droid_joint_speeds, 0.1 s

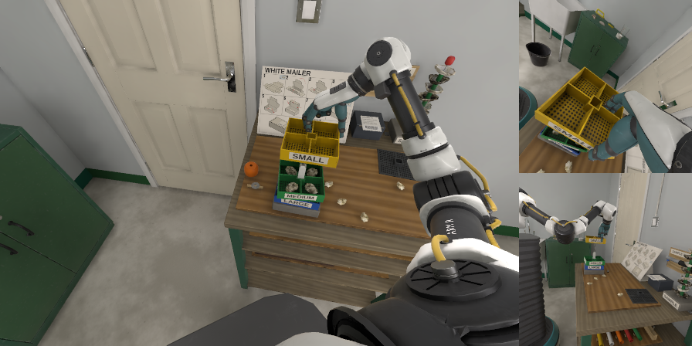R joints 32 54 96 86 -100 -35, 460 -405 280, -5 3 -100, 59 81 0, 68, tips 15 -3 125, 24 81 126, 6 80 126, -10 42 56, -22 42 51. Torso joints 445. Base. Head -24 49. Camera 64 -37 694, 60 -26 -76, -41 -91 0

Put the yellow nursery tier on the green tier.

[-0.15, -0.14, -0.04, -0.12, 0.18, -0.24, 0.44, 0.000, 0.000, 0.000, 0.000, 0.000, 0.000, 0.000, 0.000, 0.000, 0.000, 0.000, 0.000, 0.000, 0.000, 0.000, 0.000, 0.000, 0.000, 0.00, 0.00, 0.00]
